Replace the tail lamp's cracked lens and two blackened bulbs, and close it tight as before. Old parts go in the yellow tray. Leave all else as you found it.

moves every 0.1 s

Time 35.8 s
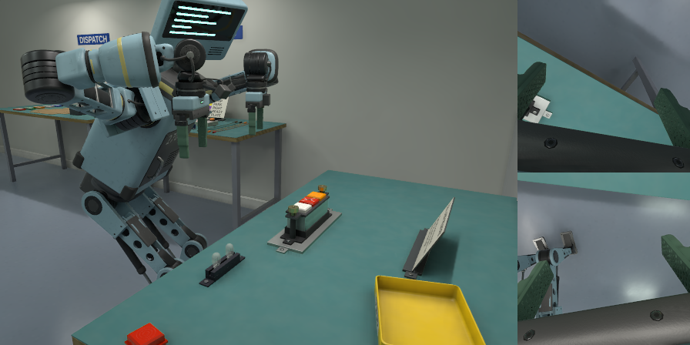C516 R464552474501600500480500402110e388509464 L499556567499600500519501598110e506512643

hold
R502500499498509494500e490495504 L502500500498505493500
R504500498494522485500 L505500499495512481500
R504498497491529481500e470488514 L505498498492516475500
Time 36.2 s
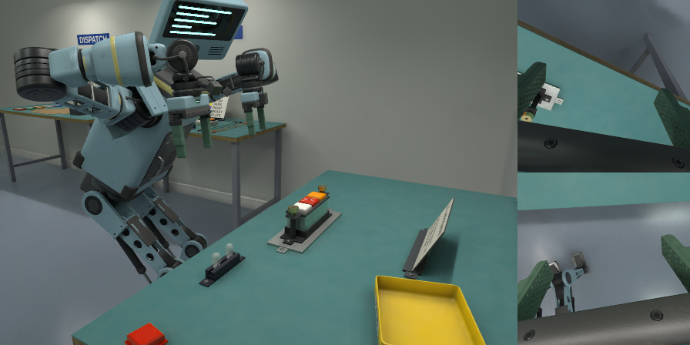C516 R465552474515599493460499409110e383507466 L501556567517598494531501595110e506510645

R503498496489530481500e474484516 L505498497491517475500
R503498497491522486500 L505498497493512482500
R502499499496510493500 L502499498497505492500
hold
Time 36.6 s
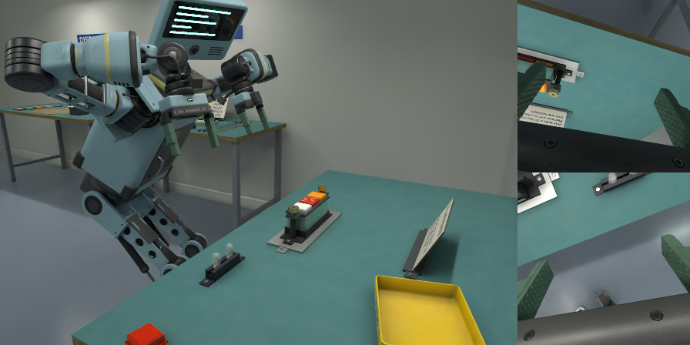C516 R466551473527594478437500422110e375502470 L502556566537591482544500590110e505507649

hold
hold
B501499500
B502495499
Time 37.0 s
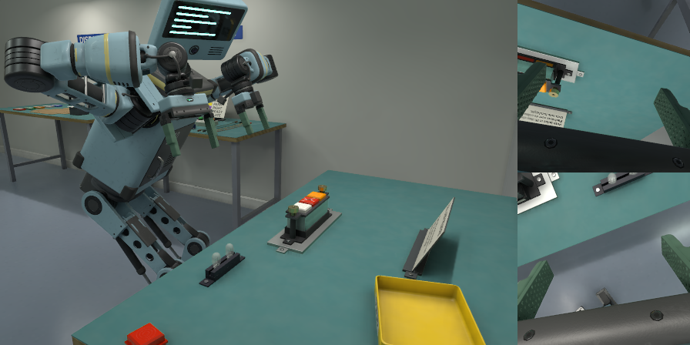C516 R466551473527594478437500422110e375502470 L502555566537591482544500590110e505507649

B505490498
L500500499500500500500 B507485497
B509481496
B511477495
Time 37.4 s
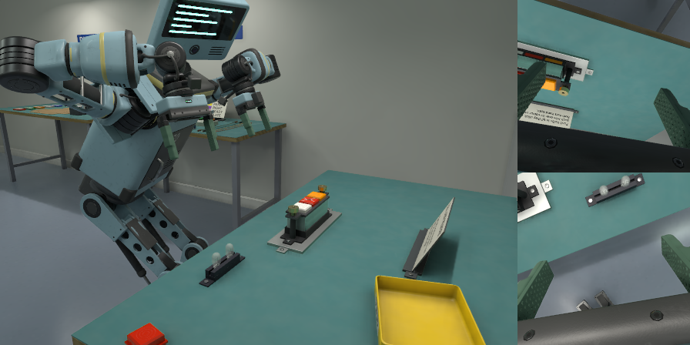C516 R466551464527594478436500423110e376502464 L504555557536591482545500589110e507507641

B513474494
B515471494
B516468493
B517466493
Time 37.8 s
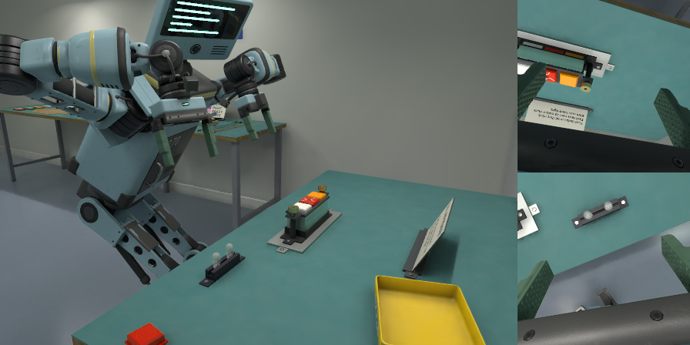C516 R467551448526594477435500424110e377502451 L507555540536591481547500588110e512507626

B518464493
B518463492
B518463492
B517464492
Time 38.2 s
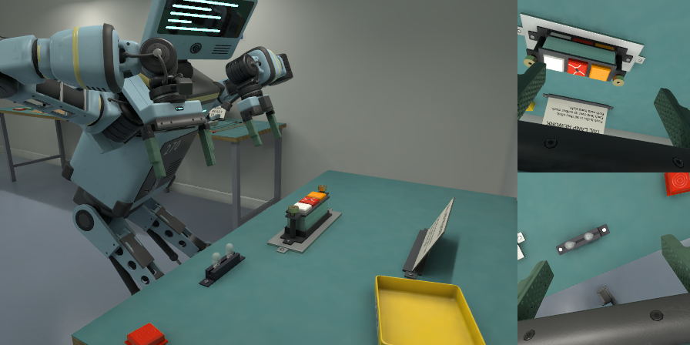C516 R468552429526594477433500426110e378502434 L510555520535591480549500587110e517507605

L500500500 B517466493
B516467493
B515469494
B514472494
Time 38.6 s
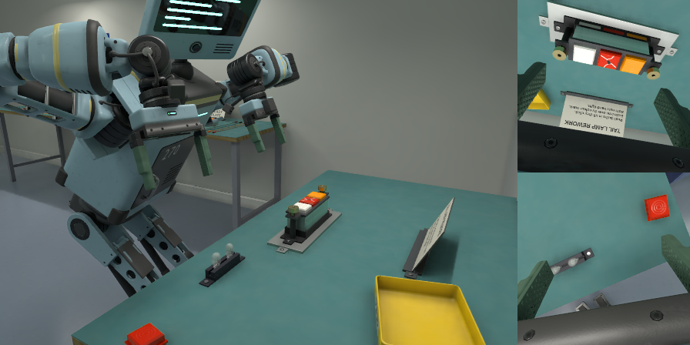C516 R469552412525594476431500427110e378502418 L512556502535591480550500586110e521507587

B512476495
B510480495
B508484496
B506488498
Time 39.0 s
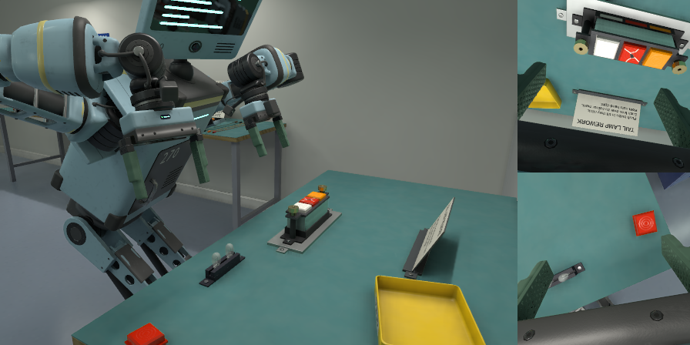C516 R469552402525594476430500428110e378502408 L513556491535591479552500586110e524507575

B503493499
hold
hold
hold
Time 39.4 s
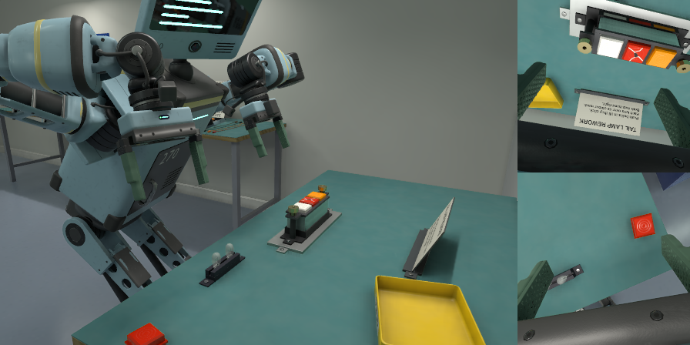C516 R468551401525594476430500428110e378502407 L513555491535591479552500586110e524507573

hold
hold
hold
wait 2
R500501500
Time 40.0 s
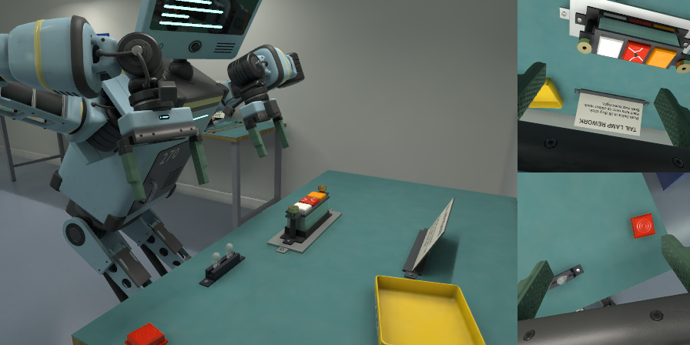C516 R469551401525594476430500428110e378502407 L513555490535591479552500586110e524507573

R500503500502502499500e500505498
R500505500504503499500e499509496
R500507501505504499500e500513494
R501510502507506498500e501518492
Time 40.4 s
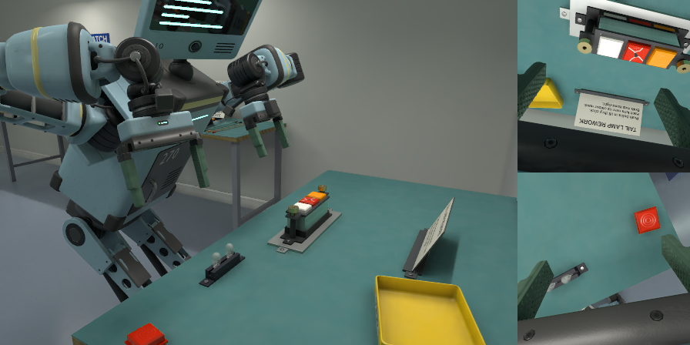C516 R469554401525595481427506432110e378506405 L513555490535591479552500586110e524507573

R502512503509507498500e502523490
R504513505510507498500e504525489
R506515508511507499500e508527488
R509516511511506500500e511529487
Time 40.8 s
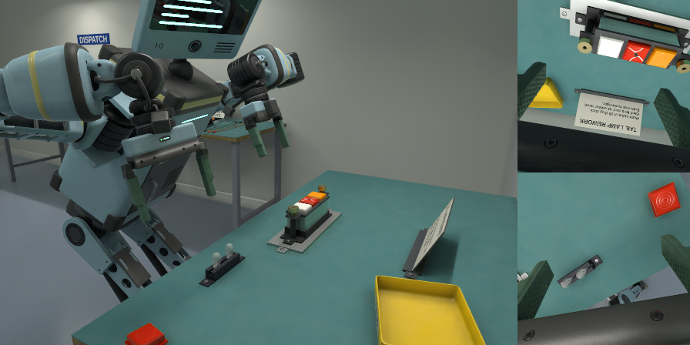C516 R471560404526596493420518442110e380517400 L513555490535591479552500586110e524507573

R512516514511506500500e516527488
R514515517511506501500e520526488
R516514519511505502500e525528487
R519511521510504503500e529524488
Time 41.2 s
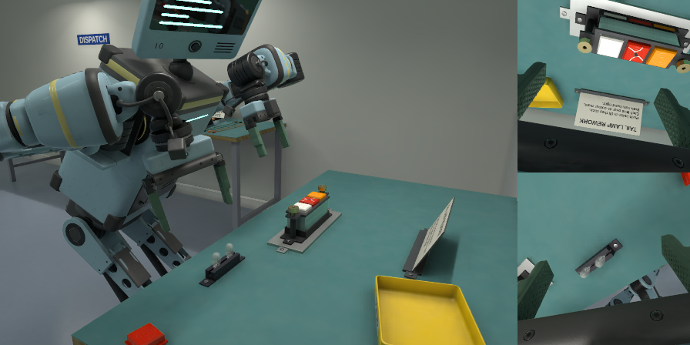C516 R477566412524597508415525453110e389529395 L513555490535591479552500586110e524507573

R520509523508502504500
R519507525506502505500
R519504525504501506500e537510493 Le500500501
R518502523502501506500e537504495
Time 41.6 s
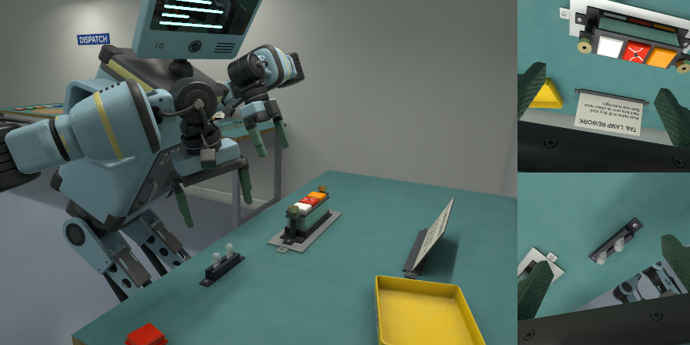C516 R485569422517597515412522457110e404536391 L513555490535591479552500586110e524507573

R518498523500501506500e540498497
R516497521498500507500e537494499 Le500500500
R513496518497500506500e534491501
R511495515496501505500e530489502
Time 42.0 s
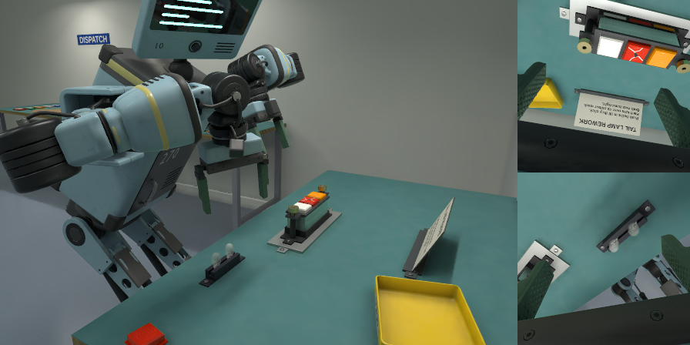C516 R492568431507599512410511457110e420534391 L513556490535591479552500586110e524507573

R509494513495501504500e526488503
R507494510494501504500e522487504 Le500500500
R506495508494502503500e518488504
R504495505495501502500e514490504
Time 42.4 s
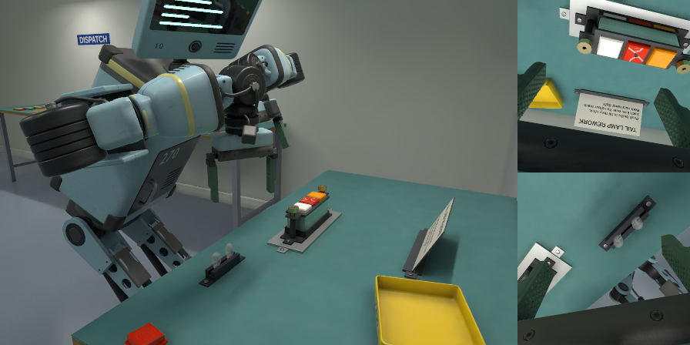C516 R495565435501600503409503459110e430528393 L513556490535591479552500586110e524507573

R503496504497501502500e510492503
R502498503498501501500
R501499501
hold
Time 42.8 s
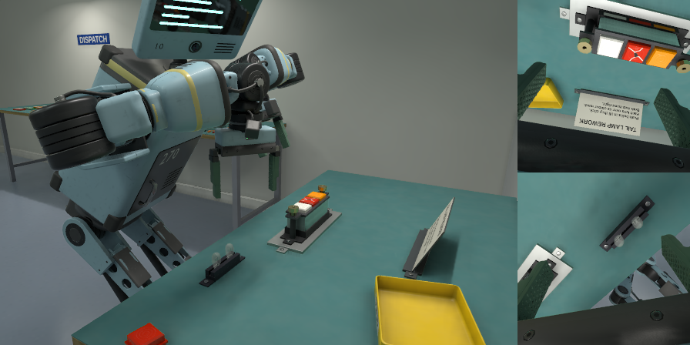C516 R495564436500600500409500459110e433526394 L513555490535591479552500586110e524507573

hold
R501500500500501500460 L502502501501517501460
R502501502500502500460 L504505502502535502460
R503502505500503500460 L508508506503542503460
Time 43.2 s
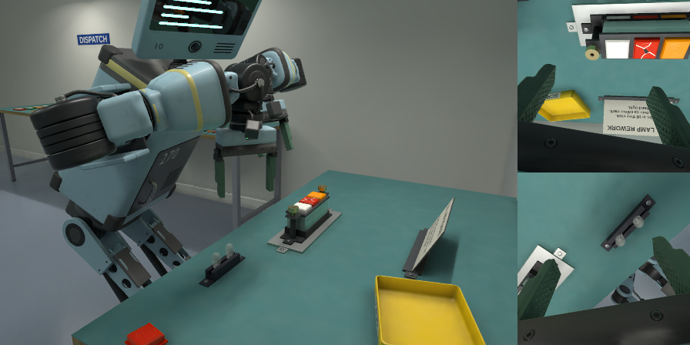C516 R496565437500600500408500461087e434526394 L515557491524593471577500563085e527511578

R504502506500504500466 L511510508504542503467e511521526
R506503507500506500500 L515512511505542502500
R508504509500507500500 L518514514507541501500
R509505512500508500500 L520516516508541500500
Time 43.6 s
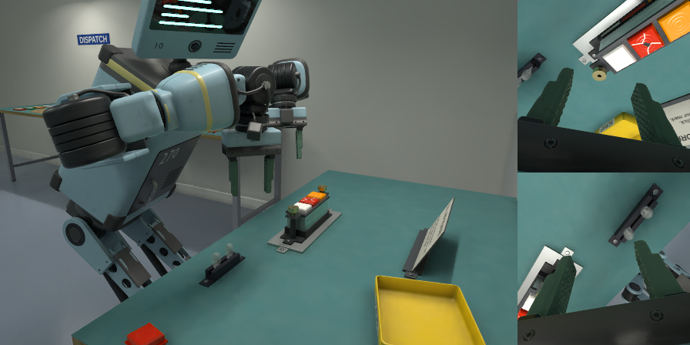C516 R499566440500600500405500470060e438526395 L522563497502596471600500505059e531521588

R511506515500509500500 L522516517508542499500
R513507518500509500500 L524517519509543498500
R515508520500509500500 L527518520509543496500
R517509522500510500500 L528518521508544495500
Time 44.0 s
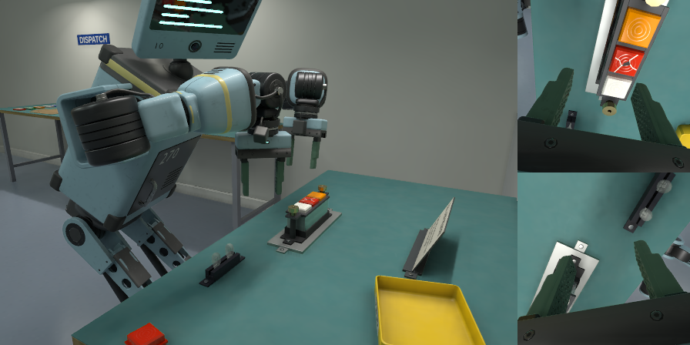C516 R504569447500600500402500482060e446526398 L531570504491598484587500451059e532528589

R519510525500511499500e526496513 L528518521507546494500
R520511528500511499500 L528518519506548493500
R521511529500511500500 L526515517504549492500
R521512529500511500500 L522513514502549493500e500501506
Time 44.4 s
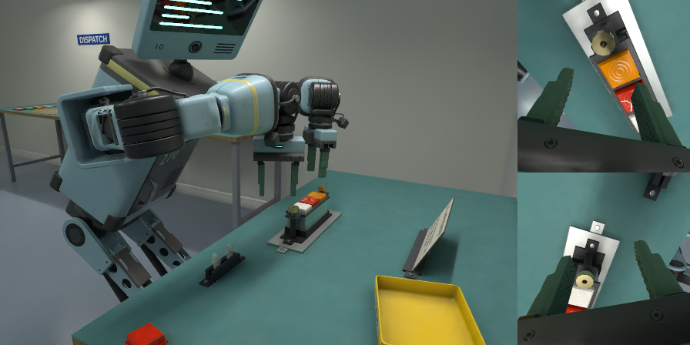C516 R512574459500600500400500499060e459525405 L543577513495600498532500405059e532532589

R521512528500510499500 L516510510501549495500
R520511527500509499500 L511506506500549497500
R517510523500508500500 L505504503500549498500
R515508520500506500500 L502500501500548499500e500498503
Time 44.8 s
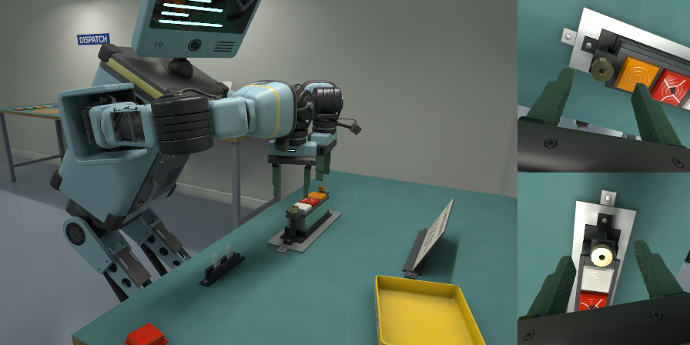C516 R522579472499600500401499515060e470526414 L548580516500600500451500413059e532533591

R511506515500504499500 L500500500500545500500
R507503510500503499500 L500499500500540500500
R504501505 L500499499500526500500
L500500500500510500500
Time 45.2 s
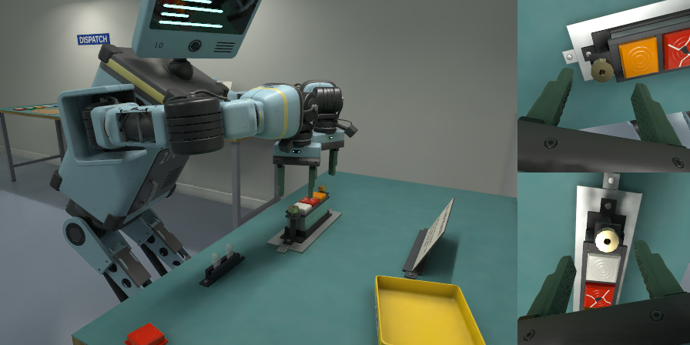C516 R525580476500600500402500519060e475527418 L548580516500600500416500446059e532533591

hold
hold
R498507499500506500480 L500508500500506500480
R496514498500512500500 L500515500500512500500
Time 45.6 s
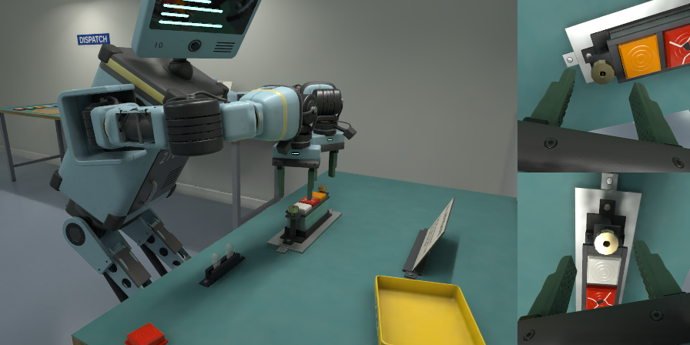C516 R524582476500600500403500525052e475527417 L548583517500600500412500452048e532533591

R496516498500512500500 L500517501500512500500
R498514499500509500500 L501514501500509500500
R499512500500505500500 L501512500
R499511500 L500511500500501500500
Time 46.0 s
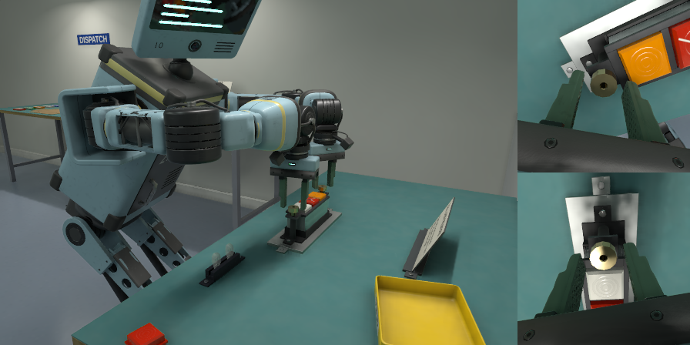C516 R523588475500600500407500536040e474531416 L548589517500600500408500462039e532537592

hold
L500502500
R500500500500500500481 L500500500500500500481
hold
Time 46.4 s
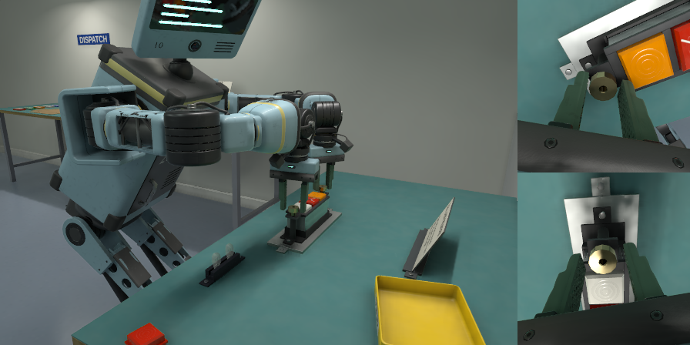C516 R523589475500600500407500536040e474532416 L548590517500600500408500462026e532538592

hold
hold
hold
L500500500500500500494
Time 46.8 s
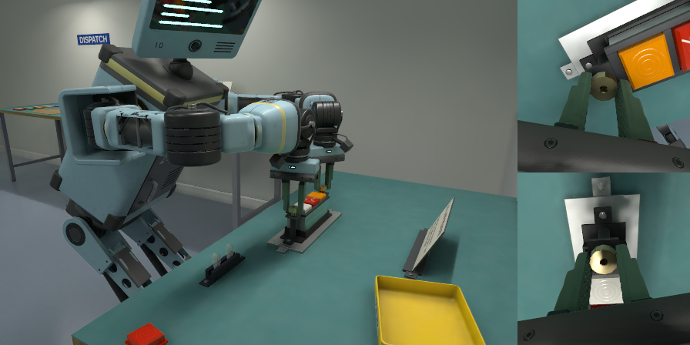C516 R523589475500600500407500536025e474532416 L548590517500600500408500462025e532538592

hold
hold
R500500500500500500494
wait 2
R500500500500477500500e500498499 L500500500500477500500e500497501
R500500500500454501500 L500500500500454500500
R500500500500447501500 L500500500499447500500
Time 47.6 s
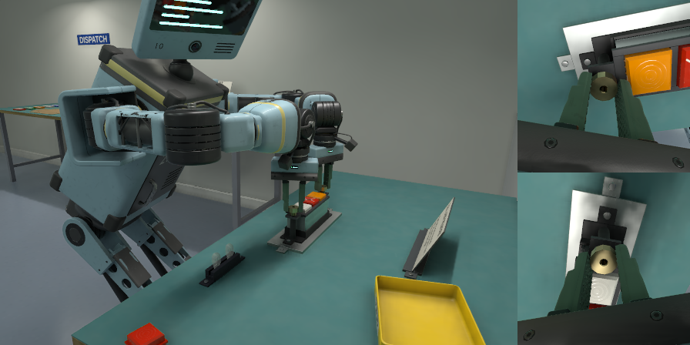C516 R523589475500600500400500502025e474531416 L548590517500600500426500433025e532538592

R500500500500447501500e500500500 L500500500499447500500e500500501
R499500500500446502500 L500500500500446500500
R499500500500446502500 L500500500499446500500
R499500500500447502500e501500501 L500500500499446500500e500500501
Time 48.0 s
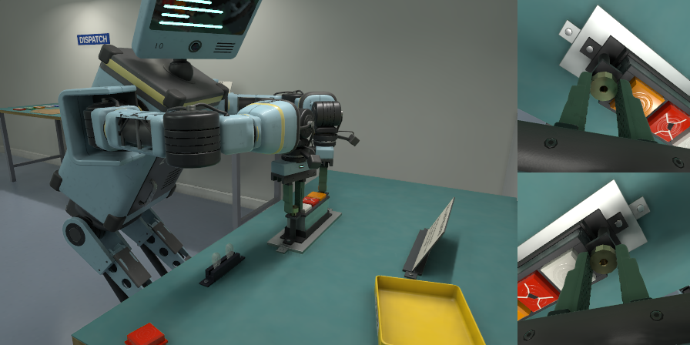C516 R523589475501600500430501428025e474532416 L548590517500600500498500400025e532538592

R499500500500446502500 L500500500499446500500
R499500500499446502500 L500500500499446499500
R499500500499446502500 L500500500499446499500
R499500500499446502500e502499502 L500500500499446499500e500499502
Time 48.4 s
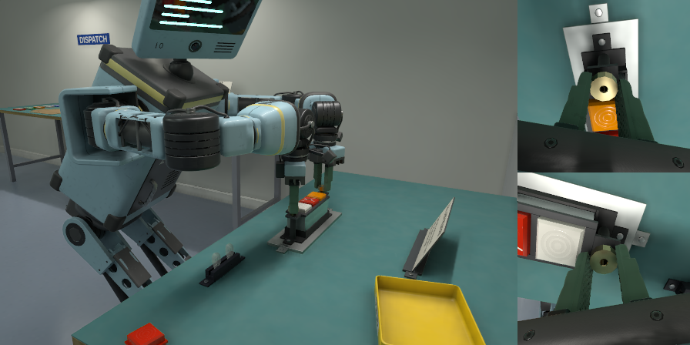C516 R523589475501600501505501400025e474533416 L548590517500600500572501431025e532539592

R499500500499446502500 L500500500499446499500
R499500500499446501500 L500500500499447499500
R499500500499446501500e501499501 L500500500500447499500
R499500500499446501500 L500500500500446499500e500499500
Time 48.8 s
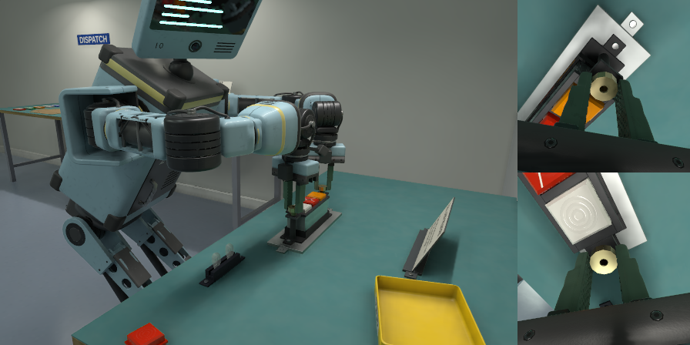C516 R523589475500600501577500436025e474533416 L548590517499600500600501505025e532539592

R499500500500446501500 L500500500500446499500
R499500500500447501500 L500500500500446499500
R499500500500446501500e500500500 L500500500500446499500e500500501
R499500500500446501500 L500500500500446499500
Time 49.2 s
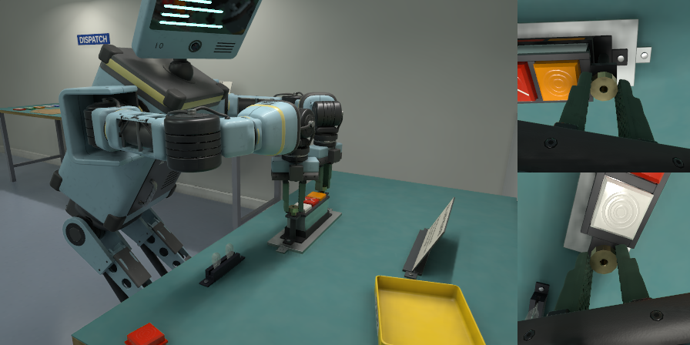C516 R523589475501600500599499513025e474533416 L549590517499600500564500577025e532539592

R500500500500447501500 L500500500500446499500
R500500500500446502500e501500501 L500500500500446499500e500500500
R500500500500446502500 L500500500500446500500
R500500500500446502500 L500500500500446500500
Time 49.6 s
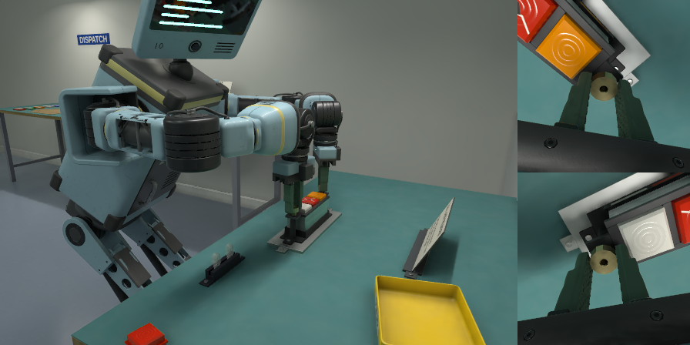C516 R523589475501600500559499581025e474534416 L549590517500600500486500599025e532540592

R500500500499446501500e501499501 L500499500500447500500e500501500
R500500500499446501500 L500500500499446500500
R500500500499446501500 L500500499499446500500
R500500500499446501500e501499501 L500500499499446500500e500500500
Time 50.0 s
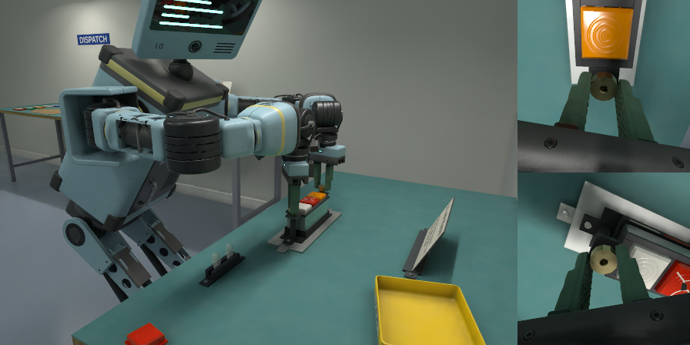C516 R523589475500600500490500600025e474535416 L548590517500600500425499566025e532541591

R500500500500450501500 L500499499499450499500
R500500500500469501500 L500500500500469499500
L500500500500489499500
R500500500500498500500
